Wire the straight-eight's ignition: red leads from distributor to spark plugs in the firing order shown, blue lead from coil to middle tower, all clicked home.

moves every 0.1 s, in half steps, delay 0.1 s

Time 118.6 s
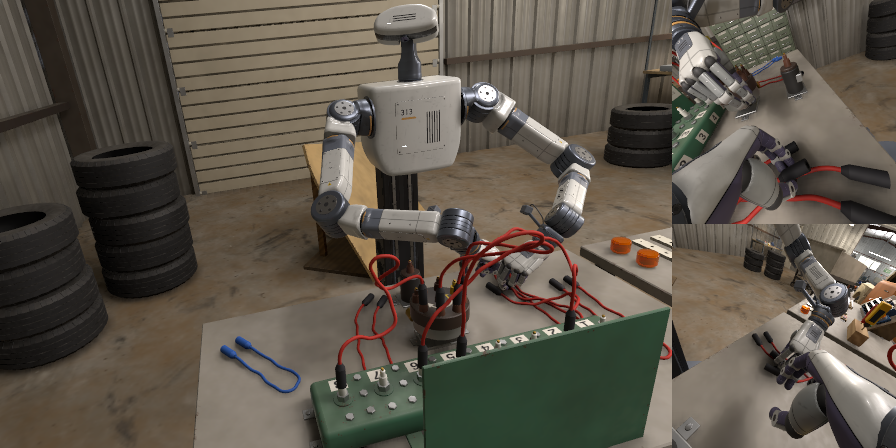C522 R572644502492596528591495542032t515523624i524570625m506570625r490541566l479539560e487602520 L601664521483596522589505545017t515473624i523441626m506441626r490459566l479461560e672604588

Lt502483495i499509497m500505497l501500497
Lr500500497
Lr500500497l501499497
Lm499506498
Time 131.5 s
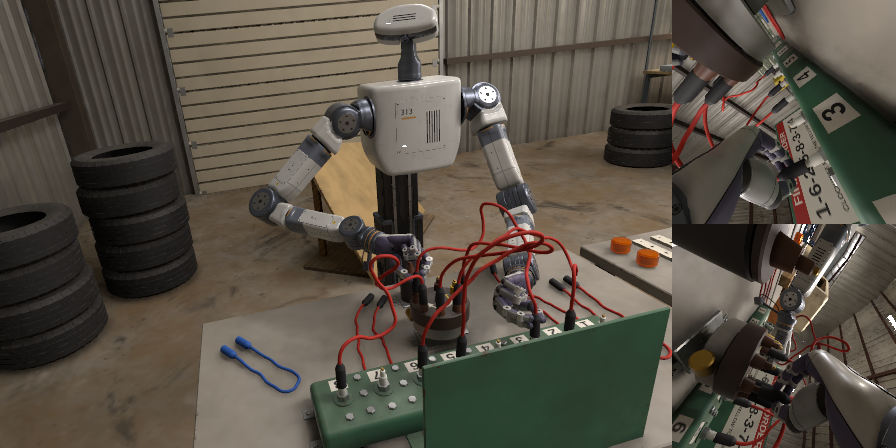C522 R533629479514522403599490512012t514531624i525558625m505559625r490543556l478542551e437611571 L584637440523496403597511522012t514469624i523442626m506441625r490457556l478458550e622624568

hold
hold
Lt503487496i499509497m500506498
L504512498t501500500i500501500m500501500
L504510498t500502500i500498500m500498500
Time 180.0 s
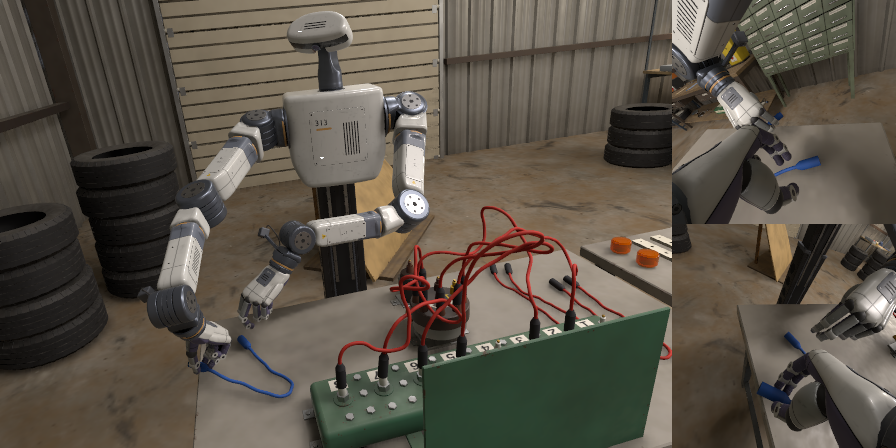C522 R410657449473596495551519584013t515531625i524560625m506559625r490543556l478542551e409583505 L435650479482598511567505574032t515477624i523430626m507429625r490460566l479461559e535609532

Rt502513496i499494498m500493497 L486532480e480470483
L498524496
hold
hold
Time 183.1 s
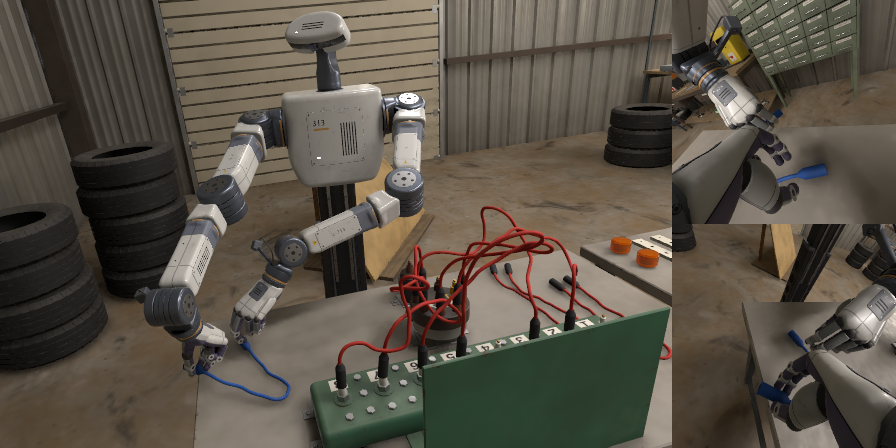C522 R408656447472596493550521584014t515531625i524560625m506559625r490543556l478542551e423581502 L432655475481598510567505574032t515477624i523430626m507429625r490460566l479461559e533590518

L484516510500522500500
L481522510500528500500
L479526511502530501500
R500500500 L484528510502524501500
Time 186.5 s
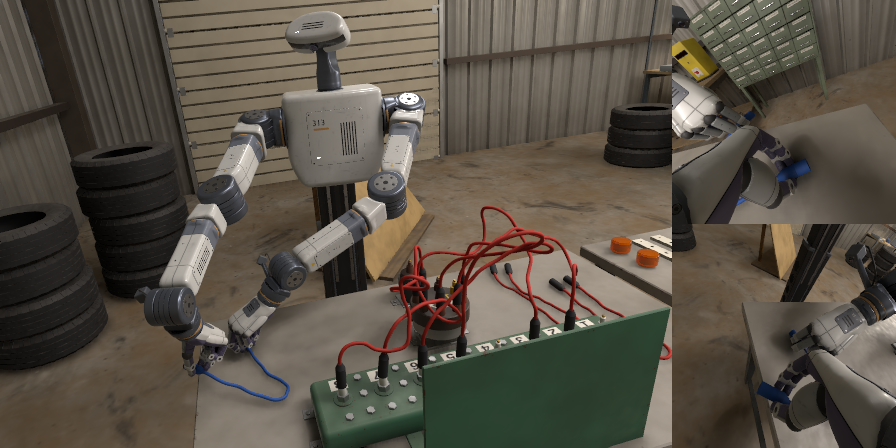C522 R408656447472596493550521584014t516531625i523559625m507559625r490543556l478542551e423581502 L427666478484598515584505555013t515469624i524441625m507441625r490459557l479460552e522593522

R500490497498500499500e457500507 L502486501497500500500r500499499l500499499e511500496
R500476500497500497500t503519494i499492497m499492496e420498515 L502468501494502500500t502476492i497513496m499510496e524502491
R496454502497500495500t503521493i499491497m499491495 L500442503492504501500t502478493i498512496m499509496r500499499e533496489
R498440506495500490500t503524492i499489497m499489495 L500426503489508501500t502482494i498511496m499508497r500499499e539488483
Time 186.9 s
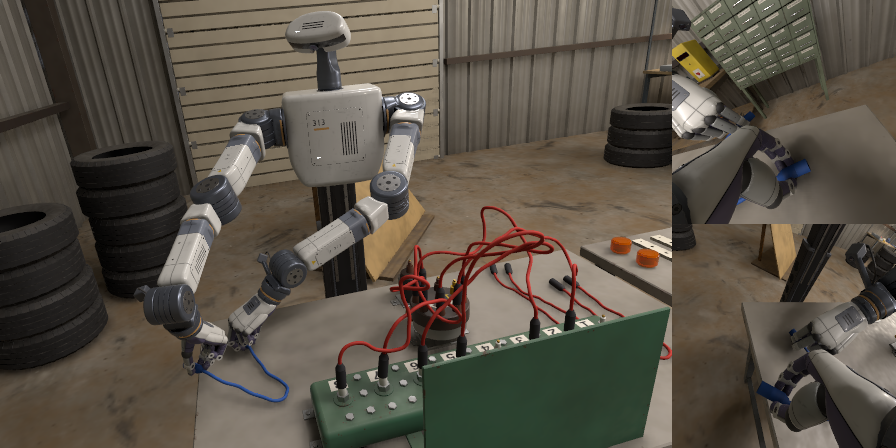C522 R409655447472596493550521584013t516531625i523559625m507558625r490543556l478542551e416580504 L428663477484598513584506554013t515469624i524441626m507441625r490458556l478458551e524593521

R498428509491502486500t503526491i498488496m499488495 L508412507482512503500
R500428516487502481500t503527490i498487495m499488494 L516412509475516502500
R496434526484502475500 L525420514468518503500
R495442533483502471500m498487494 L529434515465520504500t503479493i498512496m500509496
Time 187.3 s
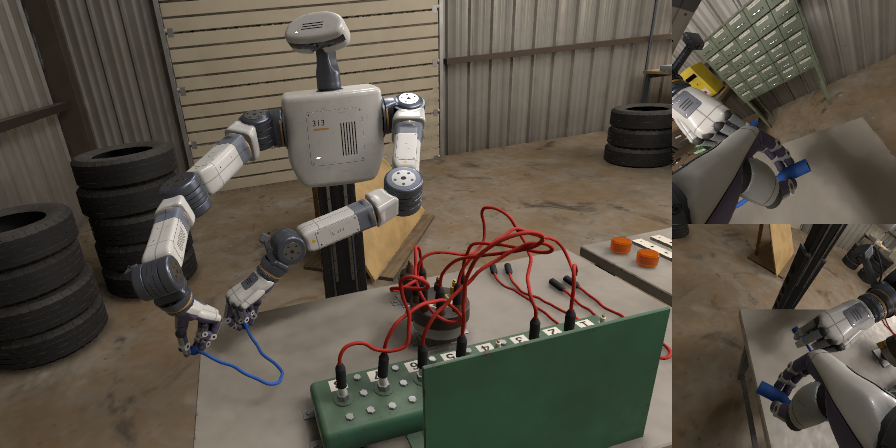C522 R409641449482597486552522582012t516531625i524559625m507558625r490543556l478542551e392577512 L429646478483599501588514545013t515469624i524442626m506441625r490457556l478458551e537588516

R494452537481504470500 L532446518465522504500t503480493i498511496m500508496
R495460536481504470500 L529450518465522504500t503482494i498510496
R494466537481502470500e422492570 L531454516465522504500t503480493i498511496
R495468539480502469500 L529456515465522504500t502482494
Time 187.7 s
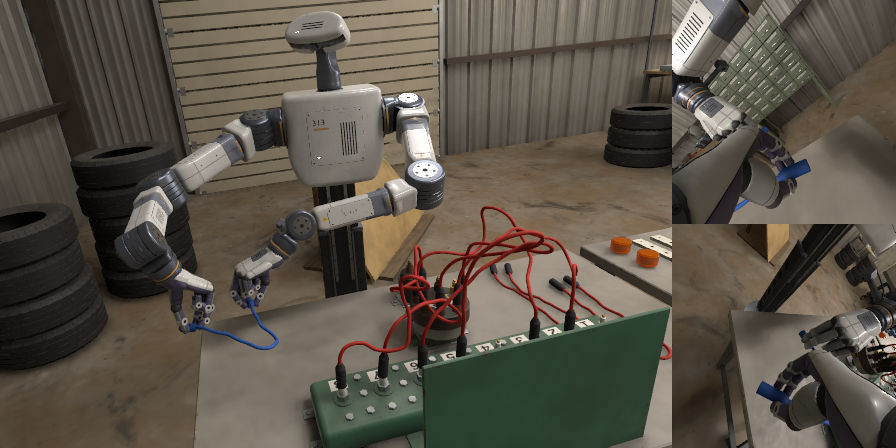C522 R408632455497597475558522579012t516531625i524559625m505558625r490543556l478542551e379577522 L434636480480596482592525530013t515469624i524441626m507441625r490457556l478458551e546586515

R495468539480502469500 L532458515465522504500
R495468539480502469500 L531460516465522504500m499508497
R494468537481502470500 L529462515463522502500
R495470539481502470500 L531464514463522502500
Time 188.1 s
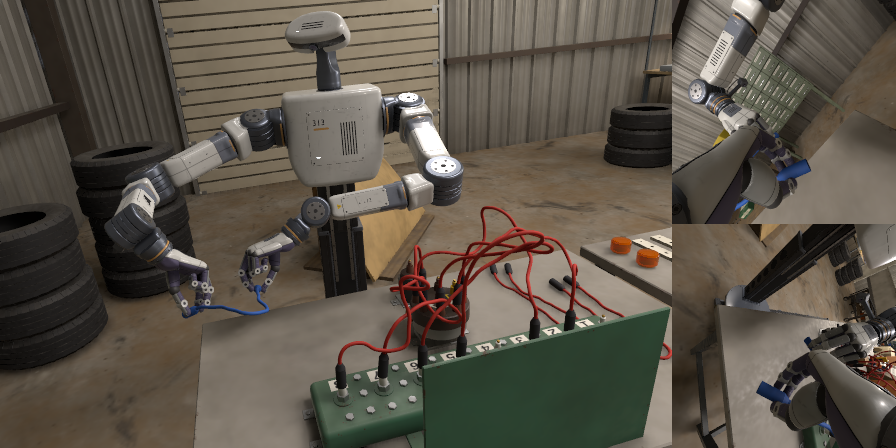C522 R408626461515591462563521575012t516531625i524559625m505558625r490543556l478542551e367575536 L440628482473589464594533510013t515469624i525442626m507441625r490457556l478458551e557585515

R495470539480502469500t502524491i497489496m500490495 L531466514463520502500
R495470539480502469500t502527490i497487495m500489494 L531466514465520504500
R494470537480502469500t502524491i497488496m500490495 L528466514465522504500
R494472537481502470500t502522492i498489496m501491495 L529468512465522504500
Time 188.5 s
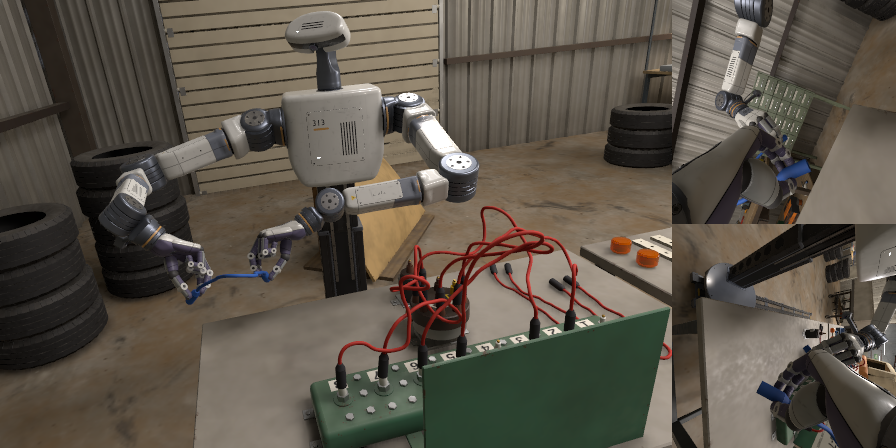C522 R408620468531580449568518571012t516531625i523559625m505558625r490543556l478542551e358571550 L446621484465578447593535489013t515469624i525442626m506441625r490457556l478458551e566584516

R495472536483502471500t501519494i498491497m501492496 L529472512465522504500
R496476531483502474500 L526476513468520503500
R499480523486502480500 L520480507475516502500
R498488514491502486500 L514486505482510500500
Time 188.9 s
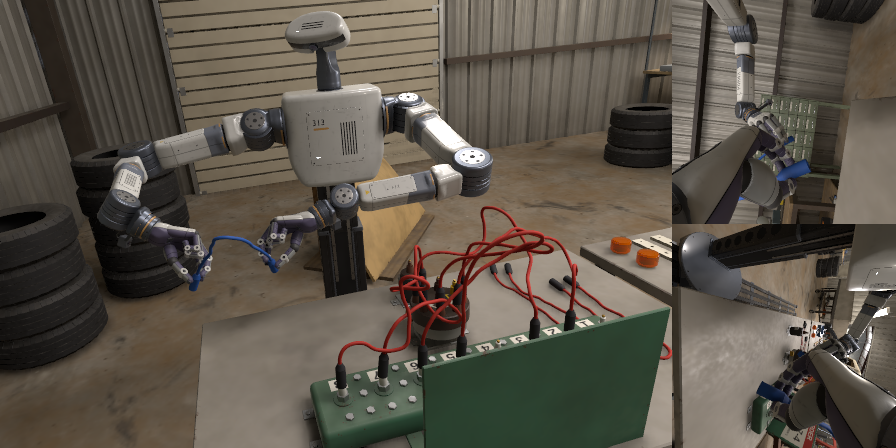C522 R408614475544566439572514568013t516531625i523559625m507558625r490543556l478542551e353563562 L451614486454563437589532468013t515469624i525442626m506440625r490457556l478458551e575581518

R499494507 L507492501
L502498501496502502500t504482494i497511496m499508496
hold
hold
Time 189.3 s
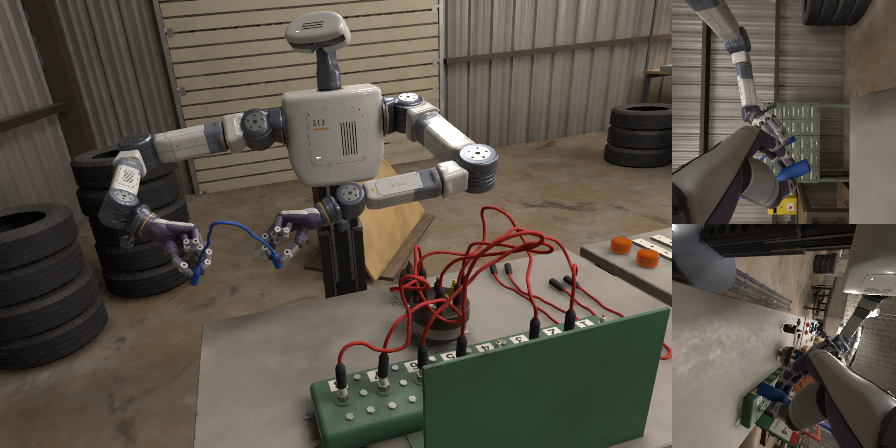C522 R408612476547561436574513567013t516531625i523559625m507558625r490543556l478542551e352560566 L452612487451557434587530461013t515469624i524442626m506440625r490457556l478458551e577580518

hold
B500502500
B498511504
B496525509
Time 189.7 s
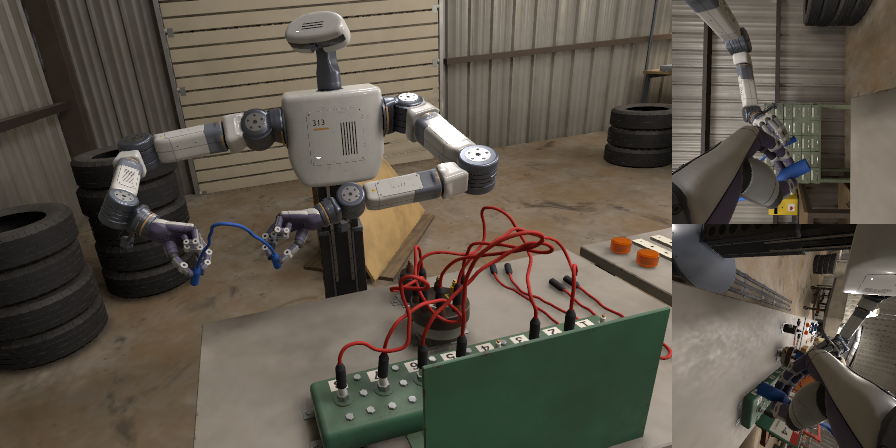C522 R408612476547561436573513567013t516531625i523559625m507558625r490543556l478542551e352560566 L452612487451557434587530461013t516469624i524441626m506441625r490457556l478458551e578581519

L507498501 B495540515
B494552519
B494560523
B494563524
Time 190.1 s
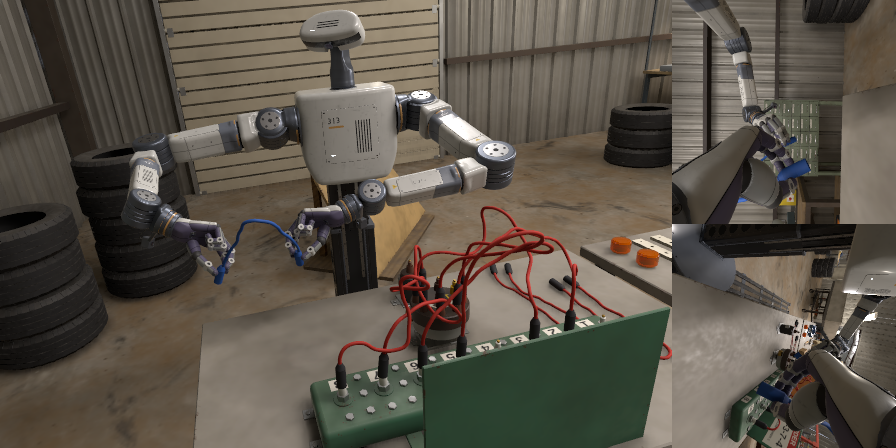C522 R426612477550561438571512569013t516531625i523559625m507558625r490543556l478542551e368560564 L470612489454557432589530464013t516469624i524441626m506441625r490457556l478458551e595581525

B495561523
B497557521
B498548518
B499535513
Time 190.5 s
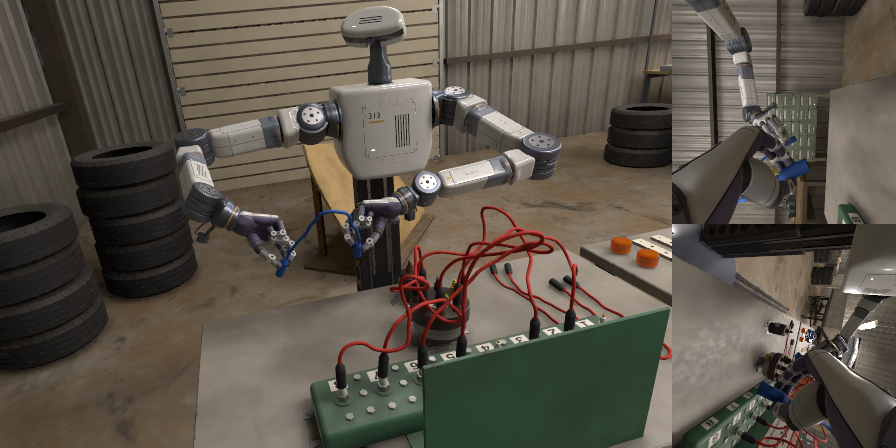C522 R461612478553561442566513574013t516531625i523559625m507558625r490543556l478542551e396560561 L504612493458557429591530470013t516469624i524441626m506441625r490457556l478458551e625581537

B500519507
R490504499500500497500
hold
R489504498
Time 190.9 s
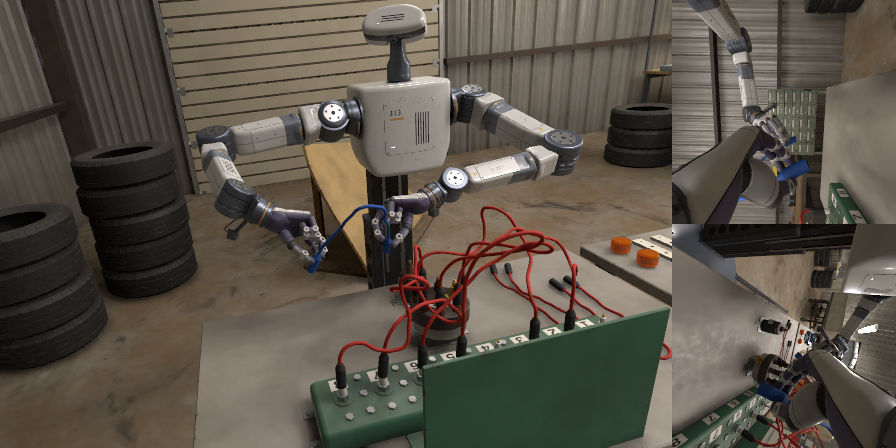C522 R476612479555561443564513576013t516531625i523559625m507558625r490543556l478542551e407560560 L518612495459557428591531473013t516469624i524441626m506441625r490457556l478458551e637581542

R498500499 Lt502482494
hold
hold
Rt500519494i499491497
